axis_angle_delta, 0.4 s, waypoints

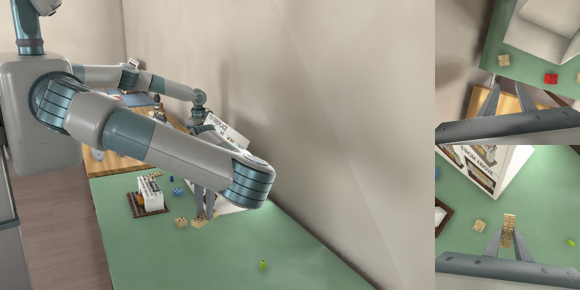R 443 -223 72, 0 0 -100, 28 -96 0, 30. L 774 329 52, 0 0 -100, -97 -26 0, 43. Base. Camera -115 -1091 675, 54 77 -34, 82 -58 0

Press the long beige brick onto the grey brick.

right position: -1.6 13.6 4.4; rotation: 0.00 0.00 1.00 28.0; gripper: 2.0
left position: 0.0 0.1 0.0
base: 0.0 0.0 0.0
